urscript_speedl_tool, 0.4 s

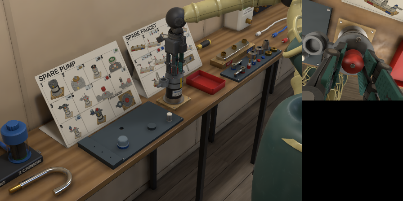R 99 880 1573, 0 100 0, 67 0 74, 31. Camera 1910, 0 55 83, 100 0 0

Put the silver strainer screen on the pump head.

speedl(in_tool([0.000, 0.000, 0.000, 0.01, 0.01, 0.00]), a=5)
rq_move(157)
